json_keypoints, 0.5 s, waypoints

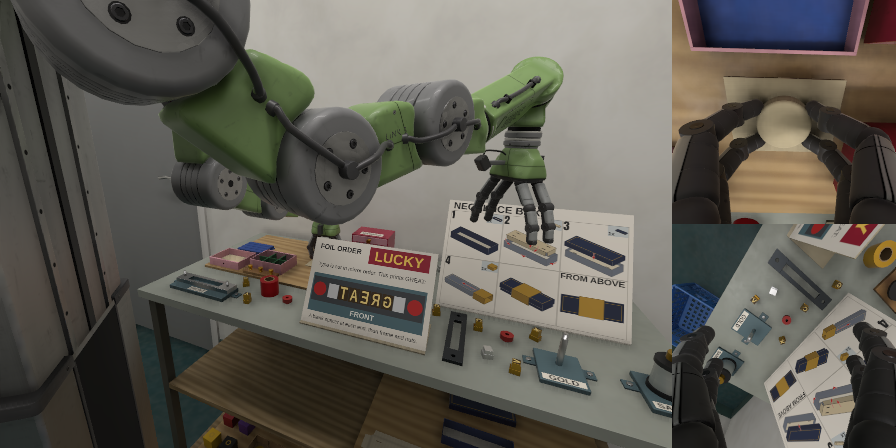R 635 36 279, 0 0 -100, 0 100 0, 126, tips 18 -74 147, 18 74 147, -18 74 147, -18 -74 147. L 397 543 28, 0 0 -100, 77 -64 0, 38, tips 18 27 146, 18 -27 146, -18 -26 146, -18 26 146. Base. Camera 142 -448 456, 27 92 -28, 96 -28 1
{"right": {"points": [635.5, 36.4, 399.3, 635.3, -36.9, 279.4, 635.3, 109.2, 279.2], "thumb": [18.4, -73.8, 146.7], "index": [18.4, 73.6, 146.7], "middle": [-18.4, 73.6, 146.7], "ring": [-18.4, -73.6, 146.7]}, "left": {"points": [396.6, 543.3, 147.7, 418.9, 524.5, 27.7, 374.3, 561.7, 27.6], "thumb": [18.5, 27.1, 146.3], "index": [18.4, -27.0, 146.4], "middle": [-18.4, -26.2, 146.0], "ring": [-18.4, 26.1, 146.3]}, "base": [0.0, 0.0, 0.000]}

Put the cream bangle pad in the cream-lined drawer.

{"right": {"points": [635.6, 36.5, 399.2, 635.5, -36.8, 279.4, 635.6, 109.3, 279.1]}, "left": {"points": [383.7, 547.4, 182.9, 400.3, 533.3, 63.0, 367.2, 560.9, 62.9], "thumb": [18.4, 22.6, 144.6], "index": [18.4, -19.6, 144.6], "middle": [-18.4, -21.0, 144.4], "ring": [-18.4, 20.8, 144.7]}}
